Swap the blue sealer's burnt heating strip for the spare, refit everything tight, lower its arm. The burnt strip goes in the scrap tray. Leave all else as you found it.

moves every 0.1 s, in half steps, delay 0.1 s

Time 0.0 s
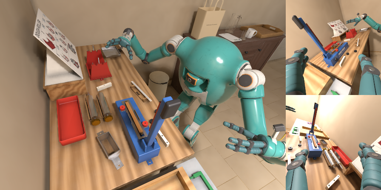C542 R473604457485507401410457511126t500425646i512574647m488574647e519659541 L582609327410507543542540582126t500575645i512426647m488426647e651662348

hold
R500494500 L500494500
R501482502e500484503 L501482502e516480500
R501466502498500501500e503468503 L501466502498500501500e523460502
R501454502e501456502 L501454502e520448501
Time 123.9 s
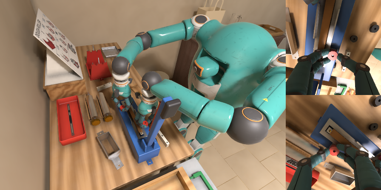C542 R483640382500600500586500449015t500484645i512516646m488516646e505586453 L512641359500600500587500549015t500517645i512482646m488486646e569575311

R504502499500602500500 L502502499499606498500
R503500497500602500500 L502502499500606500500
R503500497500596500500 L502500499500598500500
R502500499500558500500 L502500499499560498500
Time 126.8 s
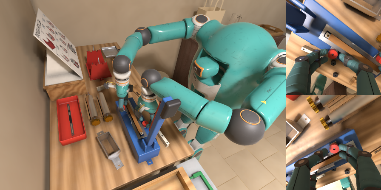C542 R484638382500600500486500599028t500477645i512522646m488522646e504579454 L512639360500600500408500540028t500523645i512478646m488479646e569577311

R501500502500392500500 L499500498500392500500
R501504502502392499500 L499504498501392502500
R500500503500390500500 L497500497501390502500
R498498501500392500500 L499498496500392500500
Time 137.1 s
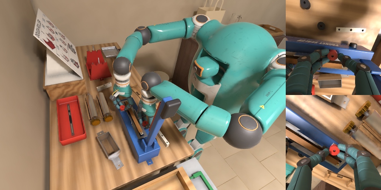C542 R484641382500600500411500545016t500484645i512518646m488516646e504579454 L512641359500600500548500412017t500517645i512482647m488484646e570582311

R500500500500546500500 L500500500500538500500t500478490i500520492m500517493
R500500500500586500500e503512497 L500498500499574498500t500479490
R499500498500604500500 L498498501499590498500t500478489i500521491m500517493
R500500500500606500500 L500500503499594498500t500475487i500524490m500520491
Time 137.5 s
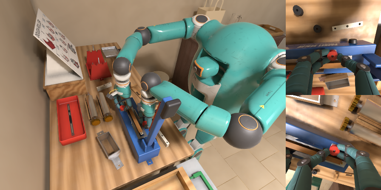C542 R484641382500600500439500579015t500484644i512517646m488515646e504581454 L511641359500600500512500401016t500516644i512482646m488485646e569581311

R500500500501606502500t500525487i500480492m500482492 L500498503500594500500i500523490m500519492
R500500500500608500500t500528485i500478491m500479491 L500498503500594500500t500478489i500521491m500517493
R500498500500610500500t500531482i500475489m500477489 L501498502500596500500t500475487i500523490m500519492
R501500502500608500500 L501498502499594498500t500472484i500526488m500522490
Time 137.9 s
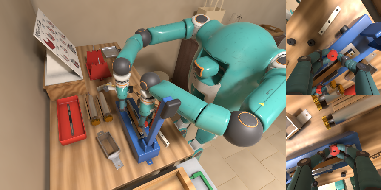C542 R484641381500600500505500600014t500484644i512517646m488515646e504582454 L511641359500600500452500412015t500516644i512483646m488485646e569580312

R501498502500610500500i500476489m500478490 L501500502497594500500t500477488i500522491m500518492
R501498502500610500500 L501500502498594501500t500476488
R501498502500608500500 L501498502500596500500t500474486i500525489m500520491
R501498502500608500500e504516499 L501498502500594500500t500471483i500527487m500522489
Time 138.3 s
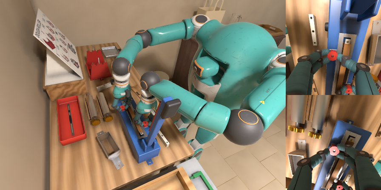C542 R483641381500600500582500557014t500484644i512516646m488514645e505584453 L511641360500600500404500473015t500516644i512482646m488485645e569578312

R501498502500610500500 L503498500500594500500m500522490
R501498502500610500500 L503498500500594500500i500528487
R503498500500608500500 L503498500500594500500m500520491
R503498500500608500500 L503498500500596500500
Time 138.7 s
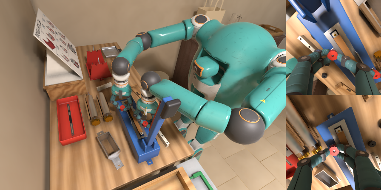C542 R483641382500600500598500479014t500484644i512515645m488515646e506587453 L512641360500600500409500542014t500516644i512482646m488488645e569577311

R503498500500610500500 L502498499500596500500
R502498499498602501500 L503498497498588501500
R502498499498564501500 L502498499498556501500
R500498497500526500500i500479490m500475488 L500498497500522500500
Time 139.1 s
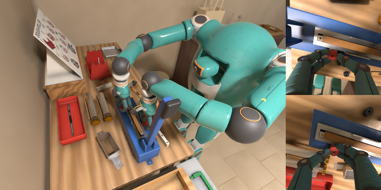C542 R483641383500600500562500422014t500484644i512515645m488516646e506589453 L512641360500600500449500586013t500516644i512482646m488489645e569576311

Li500530486m500515493
hold
R500498497500510500500 L495498497500506500500
R500498497500548500500 L496498495500544500500
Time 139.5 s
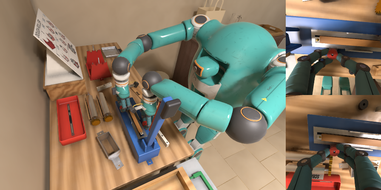C542 R483641383500600500554500416014t500484644i512515645m488516646e506589453 L513641360500600500458500591012t500515643i512481647m488491644e569576311

R500498497498582501500 L496498495501578502500t500472484i500531485m500512493
R500498497498564501500 L495498497501560502500
Lt500473485i500532484m500507496
hold
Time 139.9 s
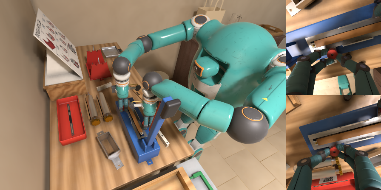C542 R484641383500600500516500401015t500484644i512514645m488517646e506591453 L513641360500600500496500600009t500514643i512480647m488496642e569575311

L493496498501502502500m500504498
hold
Rt500524487i500485493m500479491 Lt500479490i500526489m500503499
R496494495t500509497i500495498m500492498 L493494498t500493497i500509497m500501499
R496490495t500499500i500501500m500501500 L493490498t500501500i500499500m500499500
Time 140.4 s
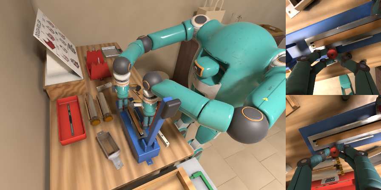C542 R484641383500600500515500401015t500483645i512514645m488518647e506591453 L513641360500600500497500600010t500515643i512480647m488495643e569575311

R496486495500502500500t500498500i500502500m500502500 L493486498t500502500i500498500m500498500
R495486497500494500500t500498500i500503500m500503500 L493484498t500503500i500498500m500496500
R496492498500458500500i500502500m500503500 L494492500500490500500i500498500
R500502500500418500500t500498500i500504500 L494498500500480500500t500501500i500499500m500497500
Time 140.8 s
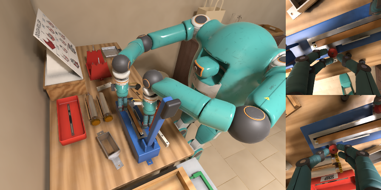C542 R483638382500600500521500402021t500481645i512517646m488520647e506589453 L513639360500600500497500600015t500518644i512477647m488493643e569574311

R499500498500398500500t500497500 L494498500498476501500t500499500m500497500
R499500498500396500500i500503501 L494498500500474503500i500501500
R499500498500398500500i500502501e497494500 L494498500501474502500
R500500500500396500500i500502501 L494498500500474500500
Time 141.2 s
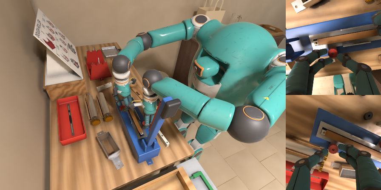C542 R483638382500600500582500442026t500478645i512520646m488522647e505586453 L513639360500600500480500598016t500517643i512477647m488491643e569574311

R502500499500394500500i500501500 L494500500500476500500m500499500
R499498498500396500500 L496500501498476501500
R500500497502396499500 L497500500500474503500
R502500499500396500500 L497500500501474502500m500501500
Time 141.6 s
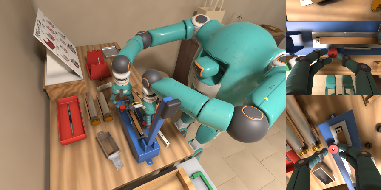C542 R483638382500600500598500517027t500478645i512522647m488522647e505585453 L513639360500600500463500593017t500517643i512478647m488489643e569575311

R502500499500396500500 L497500500500474500500
R500498500500396500500 L497500500500474500500m500502500
R500500500500396500500 L497500500500476500500
R501500502500396500500 L498500501500476500500m500503499
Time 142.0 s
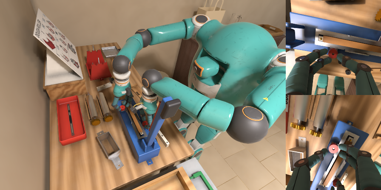C542 R484638381500600500557500582027t500478645i512522646m488522647e504582453 L512639360500600500446500584017t500517643i512478647m488489643e569575311

R501500502500396500500 L497500503500476500500m500504499
R500498500500396500500 L497500503501476502500
R501500502500396500500 L498500501501476502500
R501500502502396499500 L498500501500476500500m500506498
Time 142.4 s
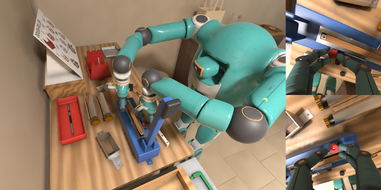C542 R484638382500600500482500598027t500478645i512522646m488522647e504580454 L512639360500600500432500573017t500517643i512478647m488488644e569575311

R498500501502396499500 L498500501500476500500
R498500501499404498500 L498500501500478500500m500507497
R500500503499440498500 L498500501500486500500
hold
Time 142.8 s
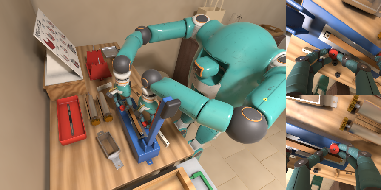C542 R484639382500600500420500560027t500478645i512522646m488522647e504579454 L512639360500600500420500560017t500517644i512478647m488489644e569575311

Lm500508497
Lm500508496
R499500498t500503500i500496500m500495500 Lt500500502i500505500m500498502
R499508498t500504500i500495500 L496508501501502502500t500499502i500506500m500495503
R499514498m500494500 L496514501t500504502i500506500
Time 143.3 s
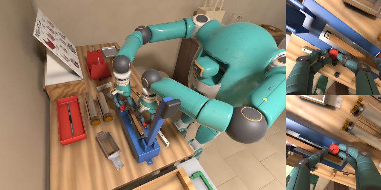C542 R484639382500600500419500559024t500479645i512520647m488520647e504578454 L512639360500600500420500560016t500517645i512480647m488488645e569575311

R500512500501500502500t500504501i500501500m500494500 L497514500t500501500i500501499
Rt500499500i500499499m500499499 Lt500495498i500505498m500503500
Rt500512495i500489496m500490496 Lt500493498i500506498
Rt500523488i500478492m500481491 Lt500493498i500507498m500506498
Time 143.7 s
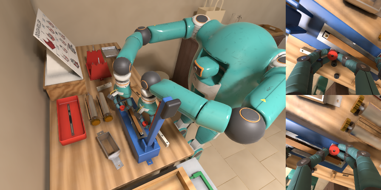C542 R484640382500600501419499559020t500481645i512519646m488517647e504579454 L512641360500600500420500561018t500517645i512481647m488484647e568577312

R499500498t500531482i500473488m500474487 Lt500493498i500508498m500507498
R499500498498504501500t500527486i500476490m500478490 L499500498500504500500i500509497m500507497
R500498497498530501500t500529483i500474488m500477489e501510502 L500500500500528500500t500492497i500510497m500508497
R499498496499556498500 L500500500500556500500t500491497m500508497
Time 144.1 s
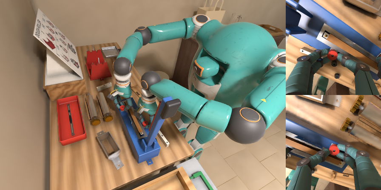C542 R484641382499600500425499566014t500484644i512517646m488514645e504580454 L512641360500600500426500567017t500517645i512481647m488485646e569576311

R497498497499568498500 L500500500500568500500t500490496i500511496
R496498495498566501500i500473488m500482492 L500500500500564500500
R495498497500544500500 L499500498500540500500t500488496i500513496m500507498
Rm500479490
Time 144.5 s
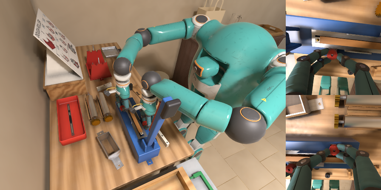C542 R484641382499600500456500590013t500484644i512516646m488513645e504581454 L512641360500600500458500591015t500516645i512480647m488488645e569576311

R500498500500504500500 Lt500487495i500516495m500506498
L495500497500500503500t500486494i500517495m500507498
Lt500485493i500518494m500507497
hold
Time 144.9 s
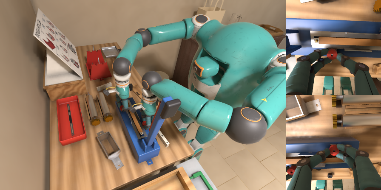C542 R484641382500600500459499591014t500484644i512516646m488514646e504581454 L513641360500600500461499592014t500516645i512480647m488489646e569576311

R500500500500510500500 L495500497500506500500t500483492i500519493m500508496
R500500500500548500500 L496500495500546500500
R499500498500582500500 L496500495500580500500t500482491i500521492m500509496
R502500499500562500500i500477489m500476489 L495498497498560501500
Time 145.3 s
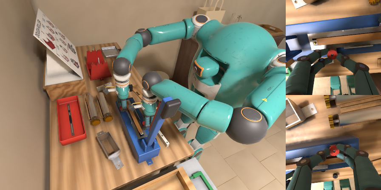C542 R484641381499600500480500598014t500484644i512515646m488516646e504582453 L513641360500600501483499599012t500515644i512480647m488491644e569576311

R504500502500526500500t500529484m500474488 L493498498500524503500t500481491i500523491m500505498
Lt500480490i500525490
hold
Rt500522489i500483492m500479491 Lt500484493i500520493m500503499
R504498502t500508497i500494498m500493498 L492496499t500494498i500507498m500501500
Rt500499500i500501500m500501500 Lt500501500i500499500m500499500
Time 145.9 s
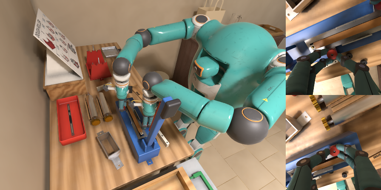C542 R483641381499600500498500600015t500483644i512515646m488516646e504582453 L513641360500600500501500600011t500515644i512479647m488494644e569575311

Rt500498500i500502500m500502500 Lt500502500i500498500m500498500
R506496500t500498500i500503500m500503500 L492494499t500503500i500497500m500496500
R503484500t500497500i500503500m500504500 L490480498t500504500i500497500m500495500
R500468500t500491500i500509499m500511500 L493464498501498502500t500512500i500489499m500479501
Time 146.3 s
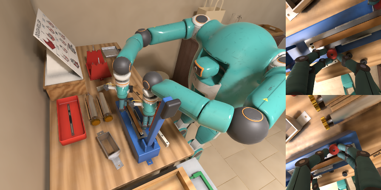C542 R484639382499600500499500600022t500480644i512519647m488518646e504582453 L513641360500600501502499600017t500518645i512476647m488492644e569575311

R498448507498502504500t500492501i500509500 L507450502509492511500t500520501i500483499m500466501
R500436518496502511500m500506500 L525448502519486518500t500526501i500477499m500461500
R504436544496500517500i500503500 L538448498524484521500t500523500i500480499m500473500e565482438
R505444567496500517500t500499500i500501500 L540448494526484520500i500489500m500487501
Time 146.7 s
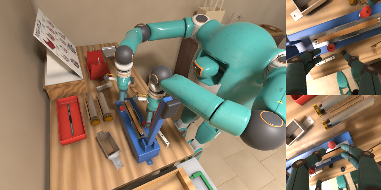C542 R484626386492600498500502600039t500472645i512528646m488528646e502575461 L517629360488599512494488599074t500544646i512454647m488453646e578571301

R504468587496500517500t500499500 L539448490526484520500
R503488595496500517500 L537452484527484519500
R505502597496500517500 L536454477529486518500m500501500
R506504595496500517500 L537454473530486519500
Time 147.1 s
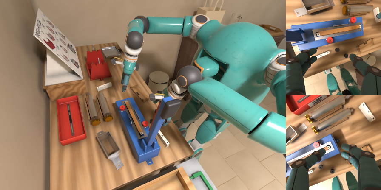C542 R485622406478597495500505600039t500471645i512528646m488528646e502572484 L525618357471591529486466593084t500551645i512449647m488449647e597569290

R506504595496500517500 L537456470529486518500
R505504597496500517500 L536458466529486518500
R505506597496500517500 L532460464530486516500
R505506597496500517500 L531460462532488515500
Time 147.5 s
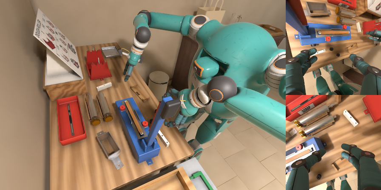C542 R486623425467594492499509600039t500471645i512528646m488528646e506571501 L531609351457580542482447583084t500551645i512449647m488450647e615567284

R505506597498500515500 L530460461532490515500
R504504592498500515500 L528462459532490515500
R505504573498500513500 L524462458533490514500
R504502550497500508500 L522462455533490514500
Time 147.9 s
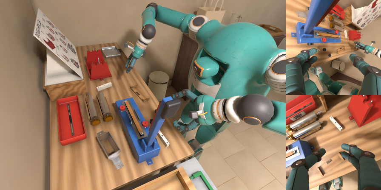C542 R486623445455589489497511599039t500471645i512528646m488528646e519565524 L537600342444563555483427566084t500551645i512449647m488450647e637561283

R500502524498500504500 L520464453533490514500
L519466454533492514500
L516468454533494514500
L515466453535494512500
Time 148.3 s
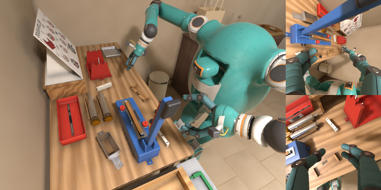C542 R487624450453587488497512599039t500471645i512528646m488528646e526561530 L542591332435542563487412545084t500551645i512449647m488450647e652553287

L513464451535496512500
L512464450536496514500
R500500500 L508464448536496514500
L503464449536498514500
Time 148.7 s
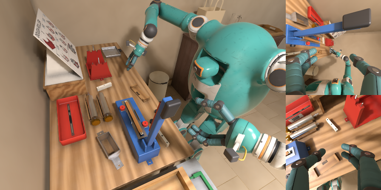C542 R487624450453587488497512599039t500471645i512528646m488528646e525561530 L544583321429518568495402521084t500551645i512449647m488450647e655546290

L495464451537500512500
L483466454536500511500
L473470463532500512500
L468478475528500510500
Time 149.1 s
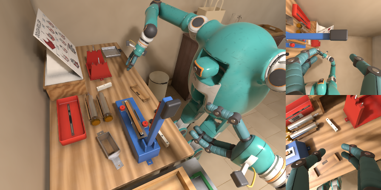C542 R487624450453587488497512599039t500471645i512528646m488528646e526561530 L542575310428493570504400494084t500551645i512449647m488450647e655557287

L478488487515500505500
L492496497
hold
hold
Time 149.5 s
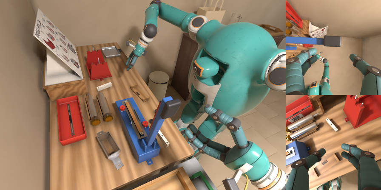C542 R486624450453587488497512599039t500471645i512528646m488528646e525561530 L538572308429484569508402485084t500551645i512449647m488450647e651567285

hold
hold
hold
L483500504
L463498509
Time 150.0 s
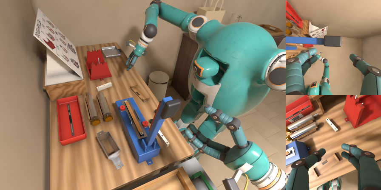C542 R487624450453587488497512599039t500471645i512528646m488528646e525561530 L537572308429484568508401485084t500551645i512449647m488450647e650568285

L454498511
L457498514502500499500e462520493
L465496517e469512495
L473496518500500500500e476510497
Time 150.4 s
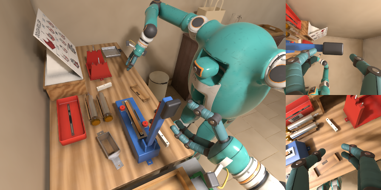C542 R486624450453587488497512599039t500471645i512528646m488528646e525561530 L528572311429483569507402484084t500551645i512449647m488450647e643574283

L479496518
L483496517
L491498511
L497498503
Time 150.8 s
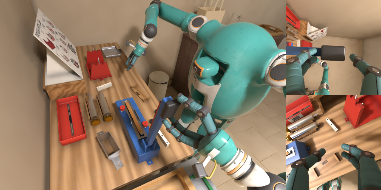C542 R487624450453587488497512599039t500471645i512528646m488528646e525561530 L524571315429483569507402484084t500551645i512449647m488450647e640575283

hold
hold
Lt500495500i500505500m500505500
hold
Lm500505500
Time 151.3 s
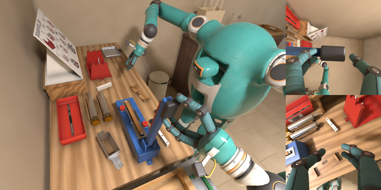C542 R487624450453587488497512599039t500471645i512528646m488528646e525561530 L524571315429484569507402484078t500548645i512453647m488452646e640575283

Li500505500m500505500
Lt500499500i500505500m500505500
Lt500498500i500505500m500505500
Lt500497500i500505500m500505500
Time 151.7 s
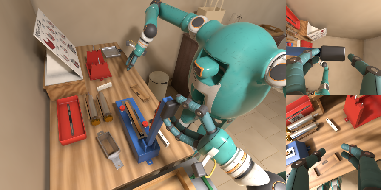C542 R487624450453587488497512599039t500471645i512528646m488528646e525561530 L524571315429484569507402484072t500546645i512457647m488456646e640575283

Lt500495500i500505500m500505500
Lt500495500i500500499m500505500
Lt500495500i500499500m500505500
Lt500495500i500499500m500500501
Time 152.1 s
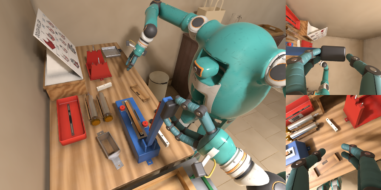C542 R487624450453587488497512599039t500471645i512528646m488528646e525561530 L524571315429484569507402484064t500541645i512459646m488460646e640575283

Lt500495500m500499500
Lt500497500i500503500m500503500
Lt500489499i500510499m500512499
Lt500481496i500517498m500519497
Lt500478495i500518497m500520497
Lt500477494i500518497m500521496
Li500518497
L497498508497500500500
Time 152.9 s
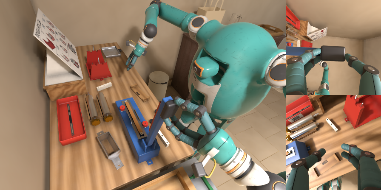C542 R487624450453587488497512599039t500471645i512528646m488528646e525561530 L524571315429484569507402484059t500537645i512461646m488461646e640575283

L492494518493500498500
L485490534486500493500
L478486551479500492500
L472488565475500490500
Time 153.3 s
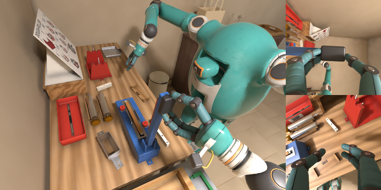C542 R487624450453587488497512599039t500471645i512528646m488528646e525561530 L522570320429491570504400492059t500537645i512461646m488461646e639573283

L467490574470500487500
L466494580466500485500
L465500584466500485500
L465506581468500485500
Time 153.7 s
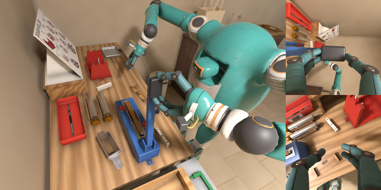C542 R487624450453587488497512599039t500471645i512528646m488528646e525561530 L515569336429515569494401515059t500537645i512461646m488461646e631563283

L466512577470500487500e439430516
L466518577467500486500e433420524
L468522579467500486500e425420533
L466530580467500486500e421420543
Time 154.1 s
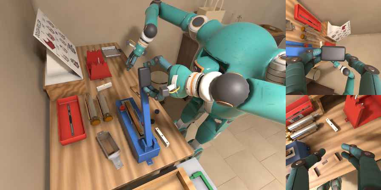C542 R487624450453587488497512599039t500471645i512528646m488528646e526561530 L507572353432539563484409538059t500537645i512461646m488461646e618548286

L468534576466500485500e418416555
L468540573466500485500
L470546572467500486500
L471552568467500486500
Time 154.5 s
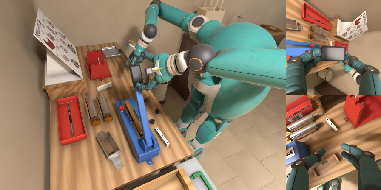C542 R487624450453587488497512599039t500471645i512528646m488528646e525561530 L500581369438561550474424560059t500537645i512461646m488461646e600530298

L473556563466500485500
L473562561466500485500
L475568556466500485500
L477572552466500485500
